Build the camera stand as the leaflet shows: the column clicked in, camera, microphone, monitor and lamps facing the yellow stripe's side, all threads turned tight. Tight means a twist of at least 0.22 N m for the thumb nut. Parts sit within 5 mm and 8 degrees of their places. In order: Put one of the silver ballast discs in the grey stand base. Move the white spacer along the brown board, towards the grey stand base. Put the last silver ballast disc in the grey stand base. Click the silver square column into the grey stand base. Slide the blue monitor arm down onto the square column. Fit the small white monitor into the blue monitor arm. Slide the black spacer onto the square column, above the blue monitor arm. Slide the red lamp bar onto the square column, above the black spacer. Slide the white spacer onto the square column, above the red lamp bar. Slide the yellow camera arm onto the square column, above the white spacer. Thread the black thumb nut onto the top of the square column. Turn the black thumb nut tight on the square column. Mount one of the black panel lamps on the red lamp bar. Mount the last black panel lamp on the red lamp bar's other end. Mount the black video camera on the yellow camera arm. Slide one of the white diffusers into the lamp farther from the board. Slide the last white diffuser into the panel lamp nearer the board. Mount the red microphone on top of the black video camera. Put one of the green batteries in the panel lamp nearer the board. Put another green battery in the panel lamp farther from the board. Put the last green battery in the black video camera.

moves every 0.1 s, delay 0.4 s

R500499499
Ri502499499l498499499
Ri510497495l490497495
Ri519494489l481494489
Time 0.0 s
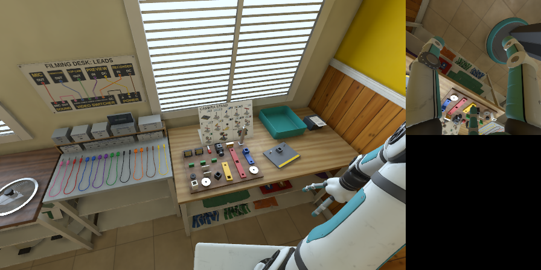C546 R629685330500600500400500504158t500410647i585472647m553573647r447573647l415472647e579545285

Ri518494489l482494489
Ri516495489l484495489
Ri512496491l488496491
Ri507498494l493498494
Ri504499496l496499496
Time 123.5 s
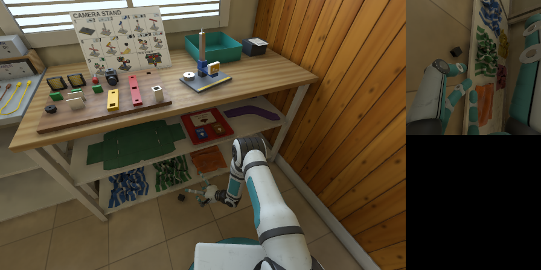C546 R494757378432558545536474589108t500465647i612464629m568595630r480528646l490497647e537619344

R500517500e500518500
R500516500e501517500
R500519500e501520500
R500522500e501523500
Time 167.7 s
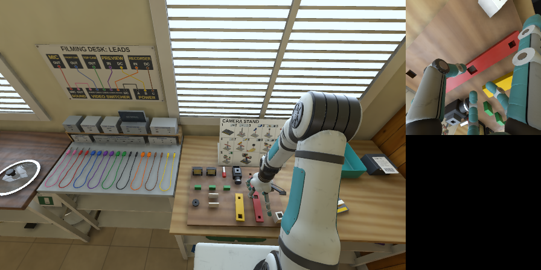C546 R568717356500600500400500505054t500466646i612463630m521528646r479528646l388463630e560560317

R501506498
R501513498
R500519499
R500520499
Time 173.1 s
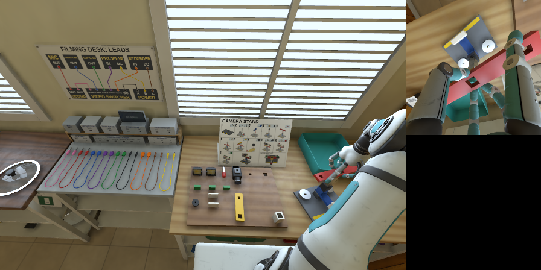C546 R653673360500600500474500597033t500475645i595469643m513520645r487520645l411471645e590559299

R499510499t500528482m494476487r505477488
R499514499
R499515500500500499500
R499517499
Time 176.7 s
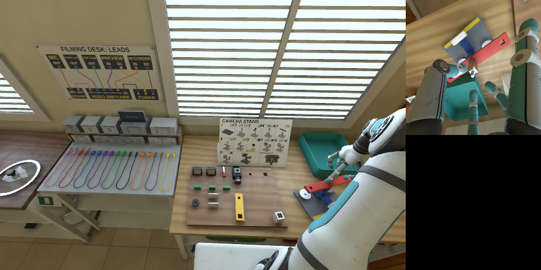C546 R653672360501600500475500597050t500466647i608465633m519527646r481527646l388463630e589558299

R477499488500502500500
R467510483500503500500
R458519479500504500500
R453525476500504501500
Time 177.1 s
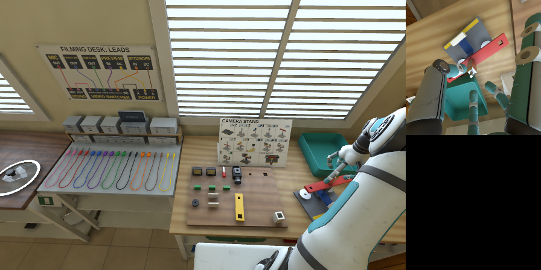C546 R651671360501600500475500597050t500466646i613463629m519527646r481527646l388464629e589557298

R450527475500503501500
R450527474500502500500
R450527474500502500500
R450528474500502501500
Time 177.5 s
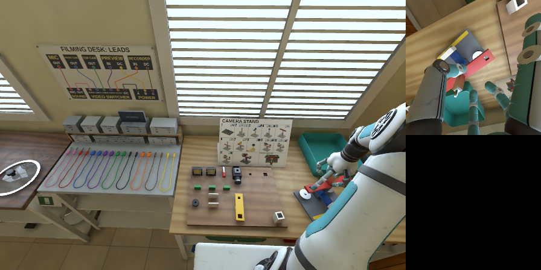C546 R639675354501600500479500598050t500466646i613464629m519527646r481527646l387463629e582551295

R450528475500502501500
R451527475
R456526477
R464526481
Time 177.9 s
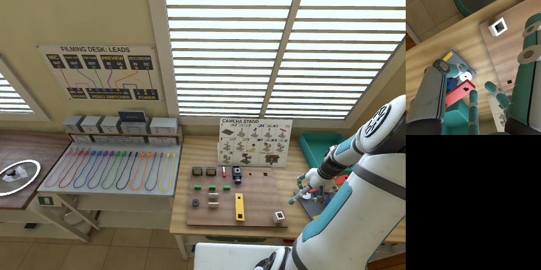C546 R614689342501600500484500599050t500466646i613464629m519527646r481527646l387463629e576547292

R476523487
R487518493
R495510497
hold
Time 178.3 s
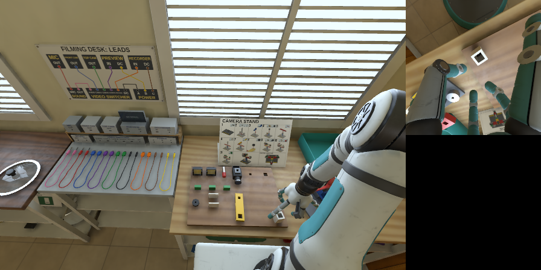C546 R594702332501600500485500599050t500466646i613464629m519527646r481527646l387463629e571546295

hold
hold
hold
hold
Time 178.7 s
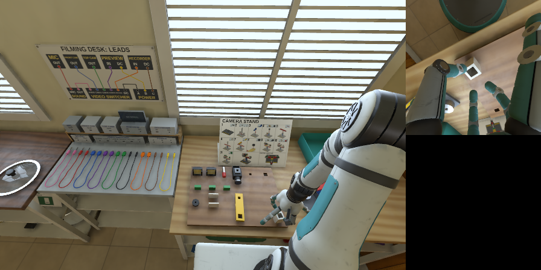C546 R589709329500600500485500599050t500466646i613464629m519527646r481527646l387463629e572550300

R501500499
hold
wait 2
R500506499
R500514499
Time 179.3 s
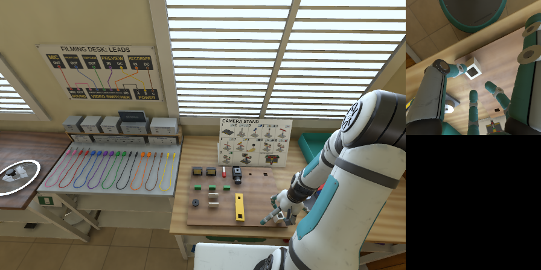C546 R589709329500600500485500599050t500466646i613464629m519527646r481527646l387463629e572550300

R501519500
R501520500500499500500
R500517499
R500512499
R500506499
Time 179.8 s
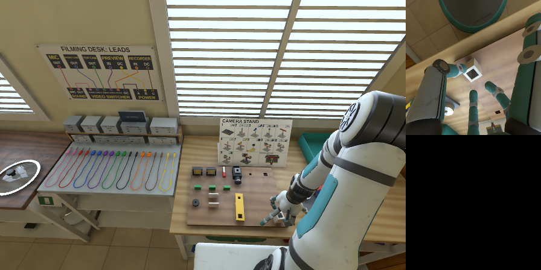C546 R589711329500600500485500599050t500466646i613464629m519527646r481527646l387463629e574552303

hold
hold
hold
R500499499t500501500m499499500r501499500
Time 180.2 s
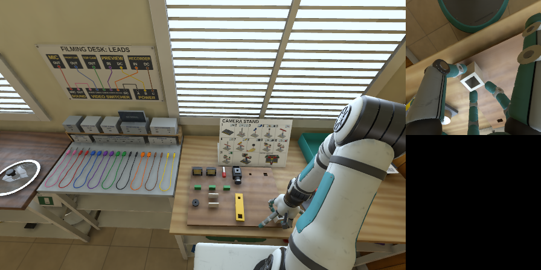C546 R589719329500600500484500599050t500466646i613464629m519527646r481527646l387463629e577558308

Rt500505500m497496500r503496500
Rt500508500m495493500r505493500
Rt500511500m494491500r506491500
Rt500503499m499498499r501498499
Rt500512494i496501503m494491495r506491495l503501503
Rt500523486i494502505m488483488r512483488l506502505
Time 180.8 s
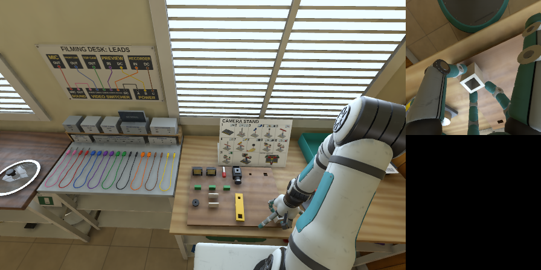C546 R589720329500600500484500599048t500467646i613464629m518526646r482526646l387464629e577558309

Rt500529481i494502505m485478485r515478485
R500498499t500528482i494502505r513479486l506502505
R500489499i494502505l506502505
R502478500i494502504m488479487l506502505
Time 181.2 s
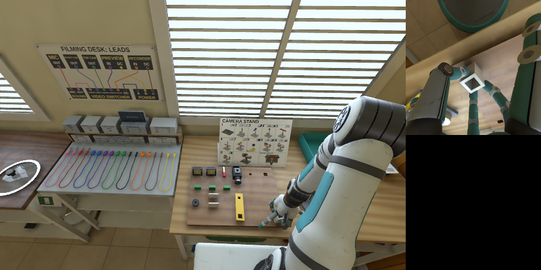C546 R589720329500600500484500599035t500474646i612464630m515521646r485521646l388464630e577558309

R508466503i494502504m489479487l506502504
R516458507i494502504r511479487l506502504
R526456512i493502504m490479487l507502504
R535457516i493502504l507502504
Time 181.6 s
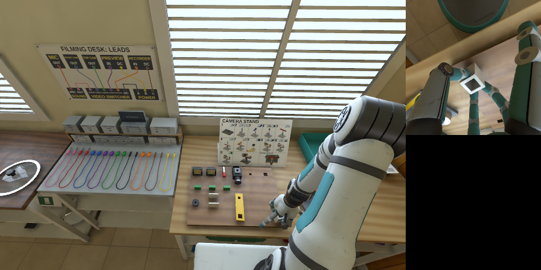C546 R589718329500600500484500599031t500476645i605466636m512520645r488519645l395466636e576557307

R540460520i493502504m490478487l506502504
R543463521i495502503r510479487l506502503
R545465521500499500500i495501502
R545466522500498500500m490478487r510478487l502501501
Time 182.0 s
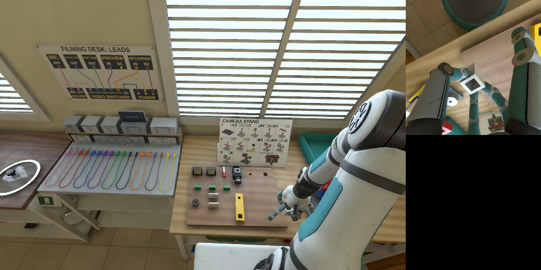C546 R596701333500600500484500599030t500476645i598468640m512519645r488519645l402468641e572547296

R544466522500498500500m491478487l501500500
R544465521500498499500
R545465521500497499500
R544466521500497500500
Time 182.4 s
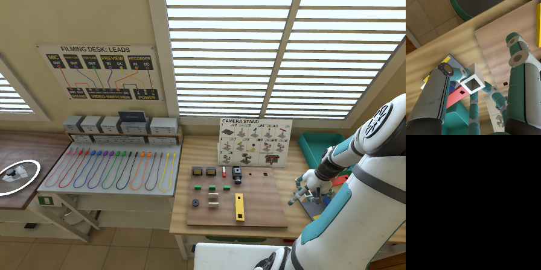C546 R615685342500600500484500599030t500476645i591471644m512519645r488519645l410471645e573545290

R541471520500497500500r509478487
R537478518500497499500
R529490513500497499500
R520500508m492477487r508478487
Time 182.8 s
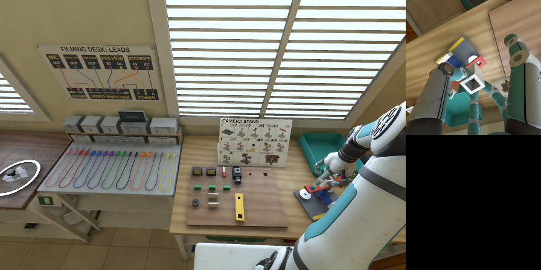C546 R635669352500600500480500598030t500476645i589471645m512519645r488519645l411471645e578547291

R510510504
R503514502
R499510500
hold
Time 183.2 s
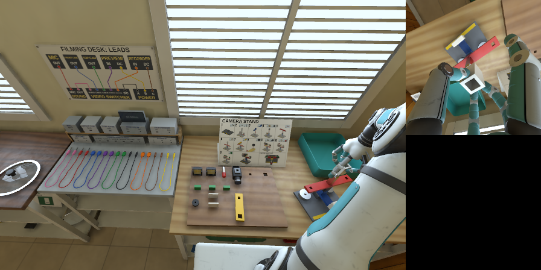C546 R651660359500600499475501597030t500476645i589471645m512519645r488519645l411471645e585553295

hold
Rt500528482r507477487
hold
hold
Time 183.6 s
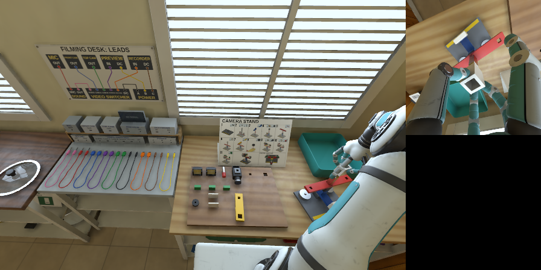C546 R654665361500600499475501597030t500476645i589471645m512519645r488519645l411471645e588557298

hold
R499498499
Rm493477487r507477487
hold
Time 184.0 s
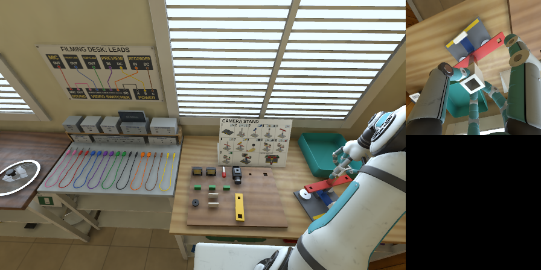C546 R653665361500600499475501597030t500475645i589471645m512519645r487519645l411471645e588557298

hold
R499504499500499500500
R499510498499499501500
R499513498
R499514499
R499516499
R499518499m494477487r506477488
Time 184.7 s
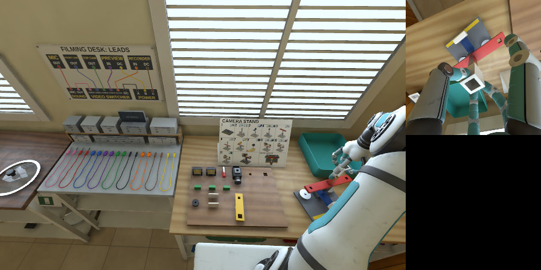C546 R653667361500600499474501597031t500475645i589471645m512519645r487519645l411471645e589557298

R499522499
R499526499
R499524499
R499519499
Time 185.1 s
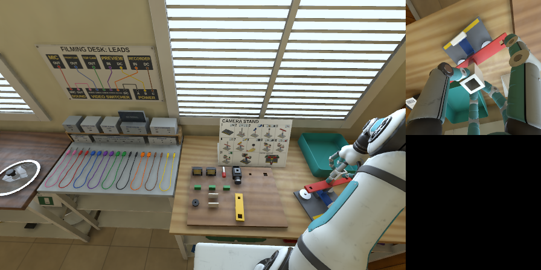C546 R653674361499600498474501597031t500475645i589471645m513519645r487519645l411471645e591560300

R499512499
R499507499
R499503499m495477487r505477487
hold
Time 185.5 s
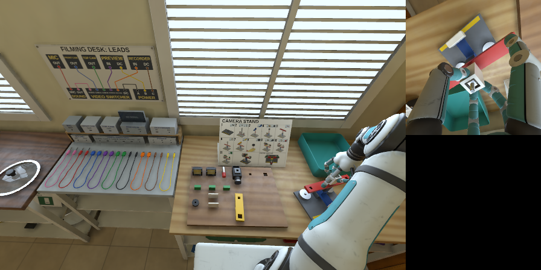C546 R653685361499600498474501597031t500475645i589471645m513519645r487519645l411471645e593564302

hold
Rt500515492m496489495r504489495
R499499499t500501500m499500500r500500501
Rt500499500m500501500r500501500
Rm501501500r499501500
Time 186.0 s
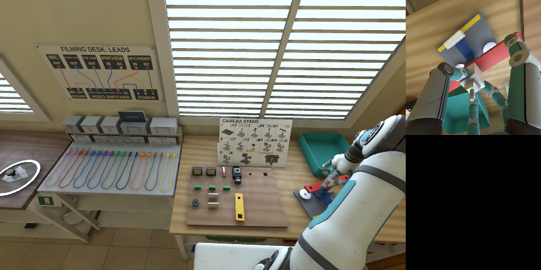C546 R653688361499600499474501597031t500475645i589471645m513519645r487519645l411471645e594566304

Rt500500499
R499498499t500500499i502500499m502501500r498501500l498500499
R499491499t500496500i503499499m504504500r496504500l497499499
R500484499t500496500m504504500r496504500
R500477499
R499473499i510497494m502502501r498502501l491497494
R499473499t500500501i515495491l487496492
R499478499t500499501i516495490m501501501r499501501l486496491
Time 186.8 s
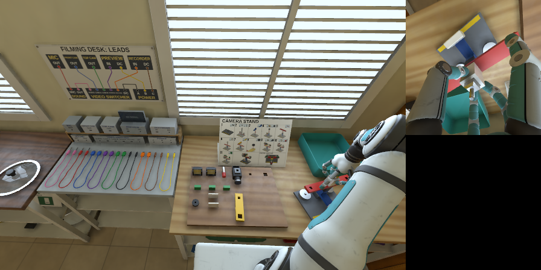C546 R653687361499600498474501597036t500472645i589471644m514521645r486521645l410471644e594565303

R499487499i512496491m501501501l488496491
Ri507498494r499501500l492497493
Rm501501500l494498495
Ri504499496r499501500
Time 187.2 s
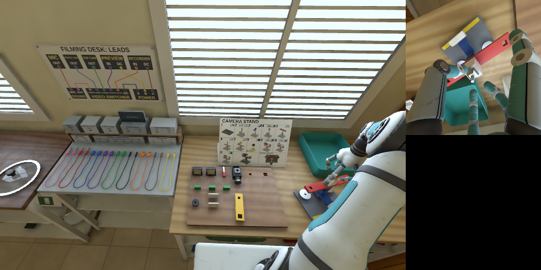C546 R653676361499600499474501597046t500468646i599467640m518525646r482525646l401468640e591561301

R498499499t500498500m501502500r499502500
R490502499500498500500t500495500m503504500r497504500
R479505500500495500500t500496500i502499498
R465509501500491500500
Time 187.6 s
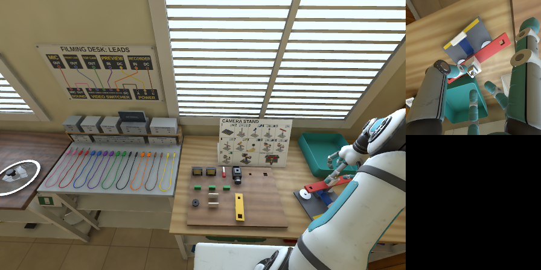C546 R653673361499600498474501597048t500468646i609464633m519526647r481526646l389464631e590560300

R454513501500488500500m501501500
R446515501501486499500i504499496
R442516501501485500500
R441516501500484500500
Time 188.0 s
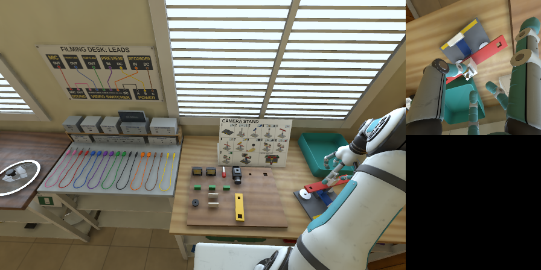C546 R649675361499600498471501596056t500464646i609464632m521529647r479529646l387463629e588558300

R441517501500483500500
R441517500500482501500
R441517497500482501500
R442517491501482501500
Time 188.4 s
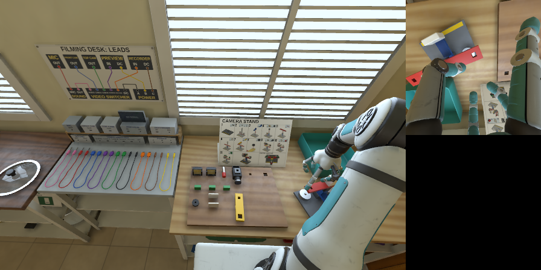C546 R627681362500600499452501588058t500463646i609464632m522530647r478530646l387463629e579553300

R443517486501482501500
R445517480500483501500
R446517477500483501500
R446517477501481501500
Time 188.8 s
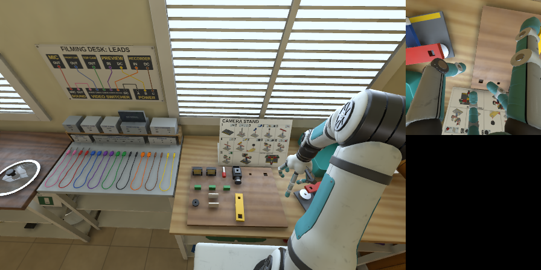C546 R601689362501600499430501572058t500463646i609464632m522530647r478530646l387463629e570550303

R447517476501480501500
R447517476500480500500
R450518477500480500500
R459521481500483501500
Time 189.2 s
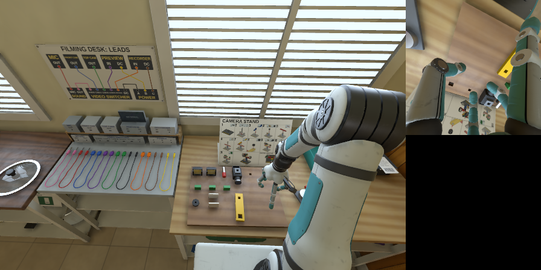C546 R576697355500600499414501550058t500463646i609464632m522530647r478530646l387463629e560548303

R471524486500488501500
R484524492500494501500
R494520497500497501500
R500511499
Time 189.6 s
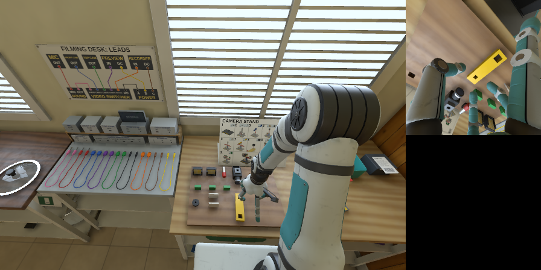C546 R553705345501600500402501521058t500463646i609464632m522530647r478530646l387463629e549549306

hold
hold
hold
hold
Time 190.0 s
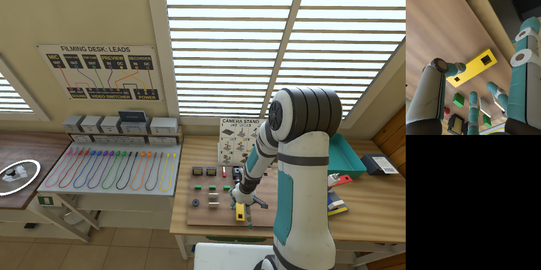C546 R544714341501600500400501510058t500463646i609464632m522530647r478530646l387463629e545555314

hold
hold
R502499500
hold
hold
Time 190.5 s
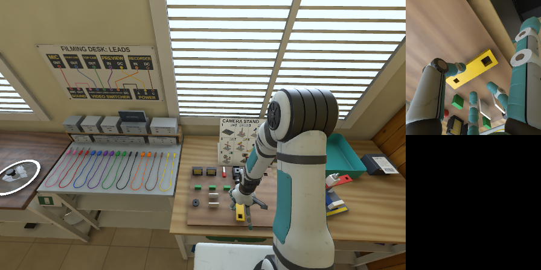C546 R544716341500600500400500509058t500463646i609464632m522530647r478530646l387463629e545555314

hold
R501507499
R501514499
R501519499
R500521498
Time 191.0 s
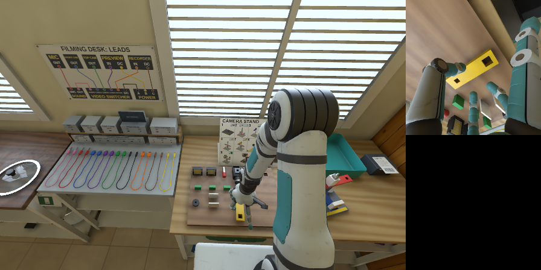C546 R545716341500600500400500509058t500463646i609464632m522530647r478530646l387463629e545555314

R500517498
R501511499
R501505499
R501501499
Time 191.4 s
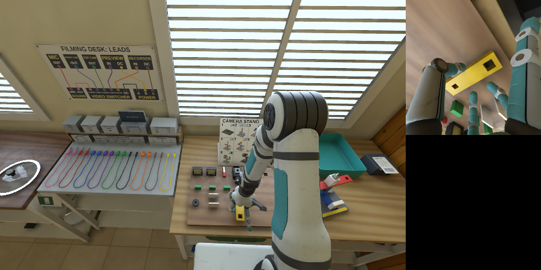C546 R545723341500600500400500509058t500463646i609464632m522530647r478530646l387463629e545560319

hold
hold
Rt500503500m498497500r502498500
Rt500507500m496494500r504495500
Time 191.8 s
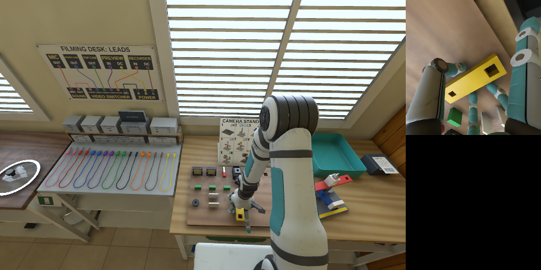C546 R545728341500600500400500509058t500463646i609464632m522530647r478530646l387463629e545565323

Rt500510500m494492500r506492500
Rt500510500m494491500r506491500
Rt500504499i503499497m498497499r502497499
Rt500514492i501500499m492489493r507490494l502501502
Rt500525484i498501502m487481487r512482488l505502504
Rt500529481i495502504m485478485r514479486l507502506
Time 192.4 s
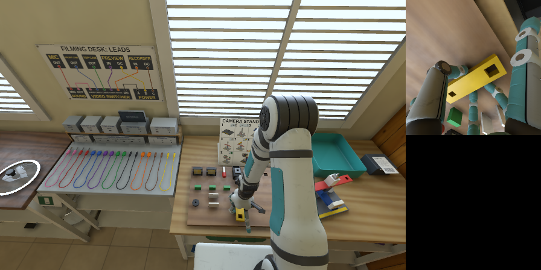C546 R545728341500600500400500509044t500471647i609464632m518525647r482525647l387463629e545565323

R501493499500501501500i494502504m487478486l506502505
R502482499t500528483i495502504m488477486r513478487l506502505
R510473500501507500500i494502504m488476486r512478487l506502505
R521467501501517500500i494502504l506502504
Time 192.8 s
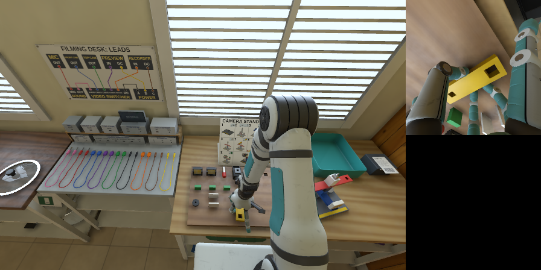C546 R545728341500600500400500509039t500473645i607465634m515523645r485523645l391465632e545565323

R535467502500527500500m489476486l505502504
R547470504499537500500i495502503r511478487l503501502
R552474503499541500500i495501503r511477487l503501502
R550477503500539499500l500499500
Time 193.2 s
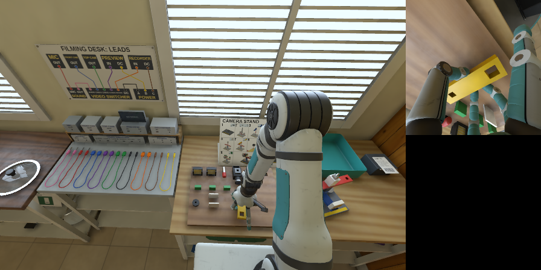C546 R548719341500600500402500518038t500474645i601467639m514523645r486523645l397467638e547559318

R549477503500538499500
R551476504500539499500
R555475504500540499500i499501500m490475486r510477487l498500498
R558474504500542500500
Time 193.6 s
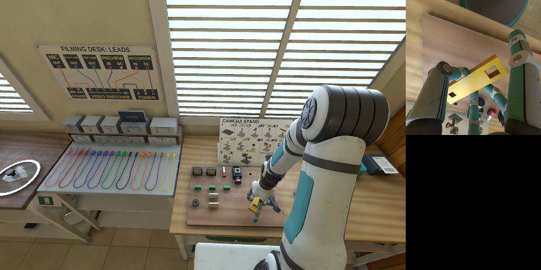C546 R564708343499600500421500561038t500474645i595469642m514523645r486523645l402468642e557550307

R559472504500542500500
R559472504499541499500i497501501m490475486r509477487
R559472504499541499500
R559473504500540499500
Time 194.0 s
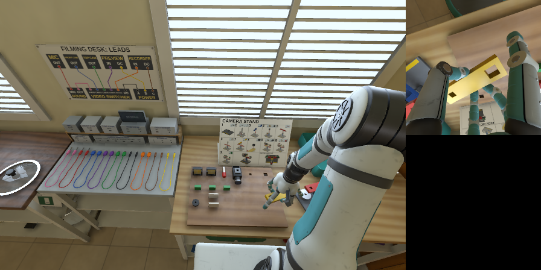C546 R590697345500600500476500597038t500474645i592470644m515523645r486523645l402468641e566547299

R559473504500539499500
R558472504500538499500
R557472504500537499500m491475486r508476487
R555474503500535500500
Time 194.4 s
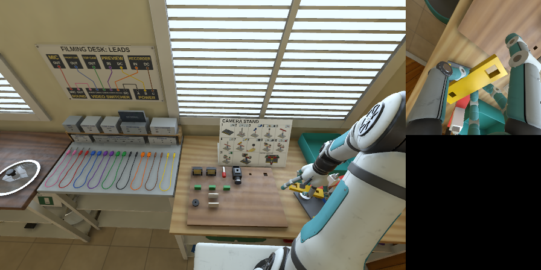C546 R613686347499600500532500595038t500473645i590471644m515523645r486523645l405469643e574546293

R549478503500531500500
R539486502500525499500
R525497501500516499500m492474486
R511509500500507499500
